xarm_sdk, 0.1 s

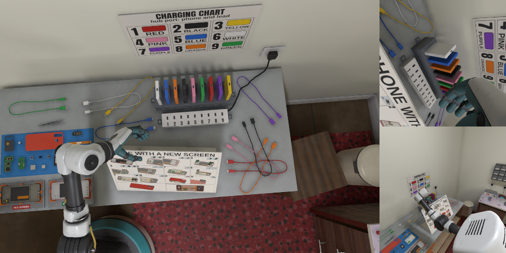R 669 -287 1127, -18 -68 -71, 95 7 -31, 57, tips 15 11 124, 21 83 125, 4 83 125, -12 84 122, -28 86 110. Base. Camera 596 -472 2091, 17 3 -99, 10 -100 -1
arm.set_servo_cartesian([669.3, -287.0, 1126.8, -156.6, 39.0, 109.4])
arm.set_gripper_position(505)
arm.move_thumb(14.6, 10.9, 124.4)
arm.move_index(21.0, 82.7, 125.2)
arm.move_middle(4.0, 83.2, 125.4)
arm.move_ring(-12.5, 83.7, 121.8)
arm.move_little(-27.9, 85.6, 109.6)
base.move(0.0, 0.0, 0.0)

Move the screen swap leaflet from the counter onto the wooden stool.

arm.set_servo_cartesian([665.7, -302.3, 1111.3, -156.5, 39.8, 109.8])
arm.set_gripper_position(507)
arm.move_thumb(14.7, 10.6, 124.4)
arm.move_index(21.0, 82.5, 125.7)
arm.move_middle(4.0, 83.0, 124.9)
arm.move_ring(-12.5, 83.5, 121.7)
base.move(0.0, -0.2, 0.0)
